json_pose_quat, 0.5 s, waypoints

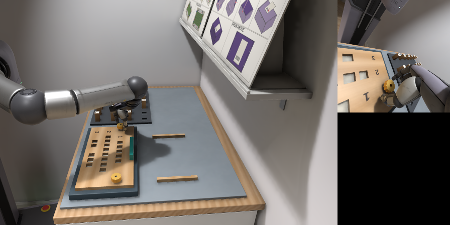R 474 -219 57, 0 0 -100, -34 94 0, 27, tips 12 12 104, 12 67 106, 6 37 57, -8 34 51. Base. Camera 389 -1061 552, 26 84 -47, 96 -28 3
{"arm": {"position": [0.474, -0.219, 0.057], "rotation": [0.001, 0.172, -0.985, 0.000], "gripper": 0.027, "thumb": [0.012, 0.012, 0.104], "index": [0.012, 0.067, 0.106], "middle": [0.006, 0.037, 0.057], "ring": [-0.008, 0.034, 0.051]}, "base": [0.000, 0.000, 0.000]}

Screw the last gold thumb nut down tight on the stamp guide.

{"arm": {"position": [0.469, -0.226, 0.057], "gripper": 0.028, "thumb": [0.012, 0.011, 0.104], "index": [0.013, 0.067, 0.106], "middle": [0.005, 0.037, 0.061], "ring": [-0.008, 0.034, 0.055]}}
